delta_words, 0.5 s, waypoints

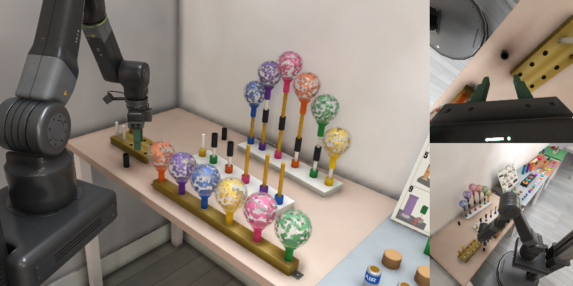R -220 566 1160, 0 100 0, -8 0 100, 50. Base. Camera 661, 2 43 90, 100 -4 0

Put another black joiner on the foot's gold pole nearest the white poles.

R left 45 down 23 away 9 ccw 1
